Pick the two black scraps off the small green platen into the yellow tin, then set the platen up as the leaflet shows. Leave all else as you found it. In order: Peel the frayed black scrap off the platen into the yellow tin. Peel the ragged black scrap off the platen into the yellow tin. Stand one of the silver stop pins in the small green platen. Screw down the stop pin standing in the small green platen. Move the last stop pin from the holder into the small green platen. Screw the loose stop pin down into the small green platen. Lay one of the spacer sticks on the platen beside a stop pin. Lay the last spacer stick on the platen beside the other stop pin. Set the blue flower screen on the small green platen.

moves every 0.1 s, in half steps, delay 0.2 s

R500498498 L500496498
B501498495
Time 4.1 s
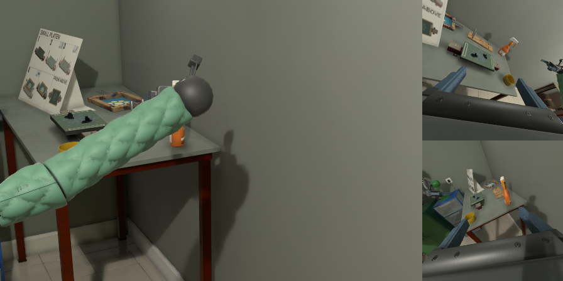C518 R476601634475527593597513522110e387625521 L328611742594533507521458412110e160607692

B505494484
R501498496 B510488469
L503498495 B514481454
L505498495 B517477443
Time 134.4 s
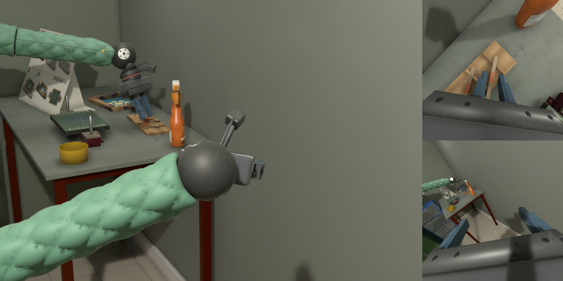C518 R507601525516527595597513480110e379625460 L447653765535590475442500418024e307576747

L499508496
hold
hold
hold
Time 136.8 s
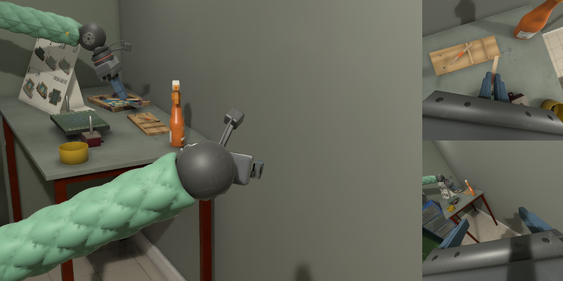C518 R507601524516527595597513480110e379625460 L426632752543590500499501400008e281545758

L415502449500446500500
L420510452500454500500
L433532460500468500500
L454548472498480500500
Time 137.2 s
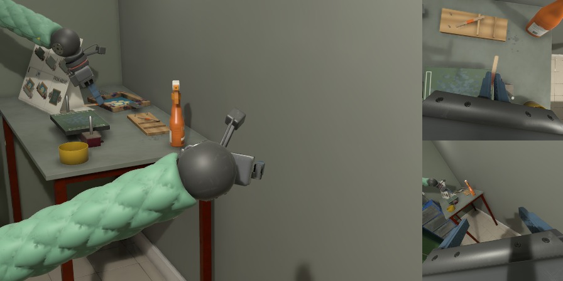C518 R507601524516527595597513480110e379625460 L409634741541590516536501407008e276528761

L477546486
L491530496500498500500
L498510498
hold
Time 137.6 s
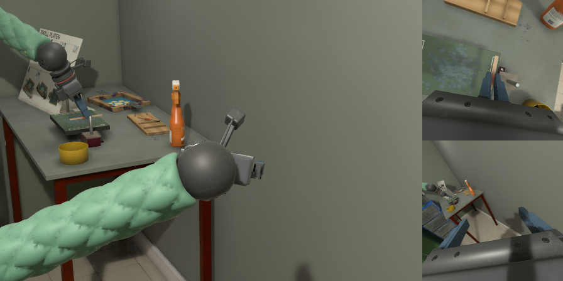C518 R507601525516527595597513480110e379625460 L403643738539590519544500410008e275534760

hold
L498496498
L498500500
L498510500
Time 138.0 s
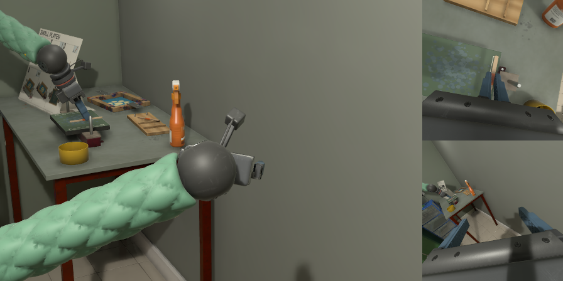C518 R507601524516527595597513480110e379625460 L403643738539590519544500410008e275535759

L498518498
L496522499
L496518499500500498500
hold
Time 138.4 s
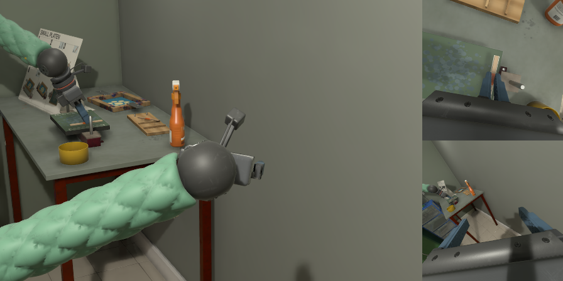C518 R507601525516527595597513480110e379625460 L403648738539590519544500410008e274539759

L498498498
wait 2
L500496498
L501496496
hold
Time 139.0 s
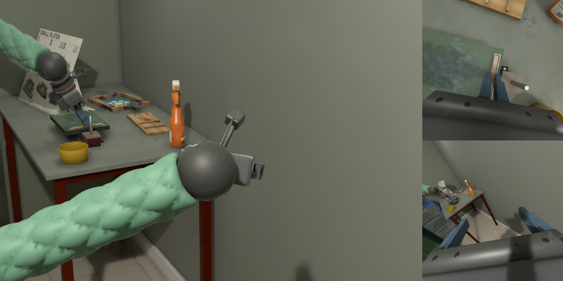C518 R507601524516527595597513480110e379625460 L403649738540590519544500410008e274540758

hold
hold
L498496498500500500517
hold
hold
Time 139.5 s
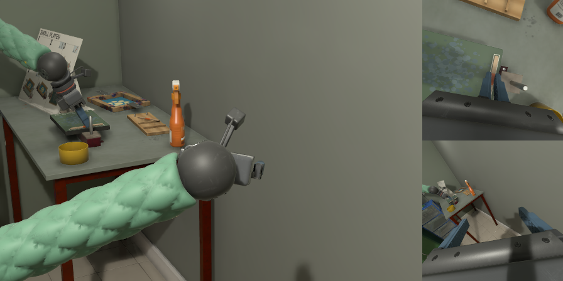C518 R507601525516527595597513480110e379625460 L403649737540590519544500410008e274541758

hold
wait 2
L498490500
L498478498
L505464505500504500500
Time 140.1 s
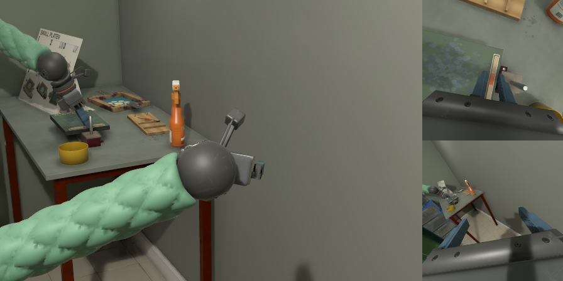C518 R507601525516527595597513480110e379625460 L403649737540590519544499410025e274540758

L517454517500512502500
L535458534500524502500
L550478552498538502500
L559492562499548504500
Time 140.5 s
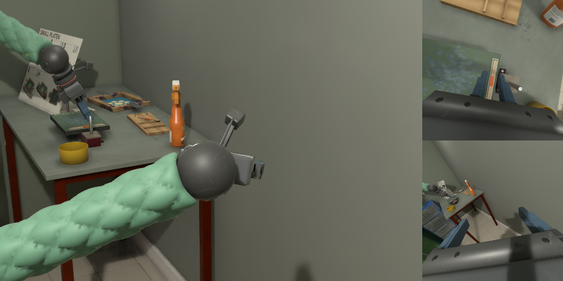C518 R507601524516527595597513480110e379625460 L406641741540590516538500407025e276534760

L559500562501550504500
L558500560501552504500
L556502559501554504500
L556500559503556504500
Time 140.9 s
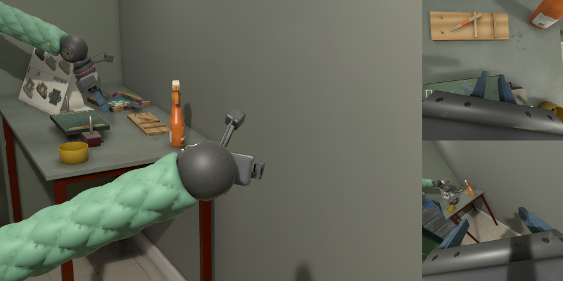C518 R507601525516527595597513480110e379625460 L419641754540592501504500400025e281545758

L558502560503558504500
L561502564503558506500
L559502564505554503500e605586466
L554500559504544501500e605570466
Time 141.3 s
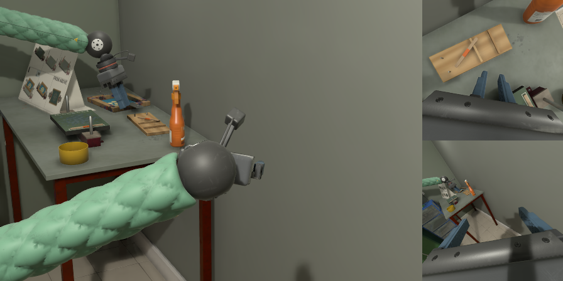C518 R507601525516527595597513480110e379625460 L433642768534593485462499408025e295562754

L541502547505532503500
L527498534504522501500
L514496520504512499500
L504496509
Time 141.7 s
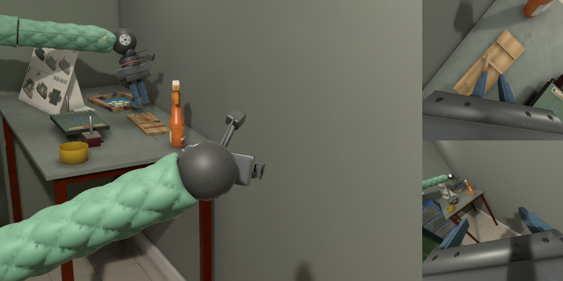C518 R508601525516527595597513480110e378625460 L444643780526594477436499423025e312571749

hold
hold
L498498498
L498500498500500502500
